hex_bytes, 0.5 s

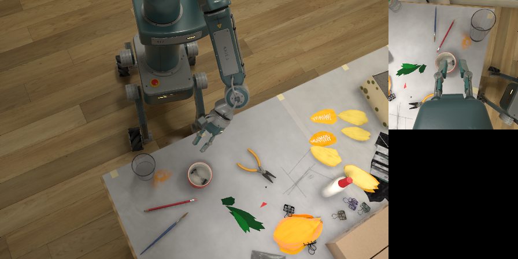R 86 981 345, -48 68 -55, -68 11 73, 23. Camera 1162, 6 92 37, 100 -7 0

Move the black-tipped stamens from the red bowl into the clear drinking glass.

6316CD91B7867F68BDAD3
